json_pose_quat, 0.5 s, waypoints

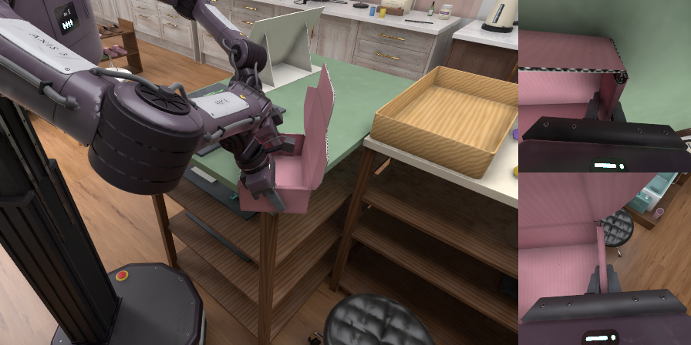R 505 -78 27, 45 -6 -89, -12 -99 1, 9. L 531 158 36, 47 10 -88, 8 99 15, 17. Base. Camera 417 -625 544, 6 79 -61, 100 -6 1
{"right": {"position": [0.505, -0.078, 0.027], "rotation": [0.020, 0.970, -0.054, 0.234], "gripper": 0.009}, "left": {"position": [0.531, 0.158, 0.036], "rotation": [0.240, 0.056, 0.967, 0.063], "gripper": 0.017}, "base": [0.000, 0.000, 0.000]}

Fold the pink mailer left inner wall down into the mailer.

{"right": {"position": [0.504, -0.074, 0.029], "rotation": [0.023, 0.971, -0.056, 0.233], "gripper": 0.006}, "left": {"position": [0.533, 0.155, 0.016], "rotation": [0.254, 0.056, 0.964, 0.056], "gripper": 0.014}}
